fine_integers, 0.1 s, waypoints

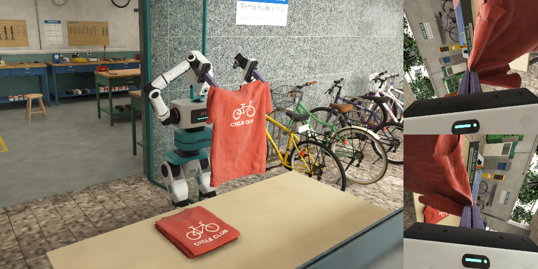R 506 -183 1408, 88 1 -47, 47 0 88, 3. L 505 191 1406, 88 0 -47, -47 0 -88, 3. Base. Camera 2045 -1393 1741, -77 56 -30, 58 81 2
50595,-18331,140795,15537,15640,9479,261,50458,19102,140615,-15620,15554,-9374,260,0,0,0

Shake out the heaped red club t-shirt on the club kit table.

50525,-18317,136349,15460,15633,9566,42,50482,19069,136157,-15669,15548,-9419,0,62,-1,0
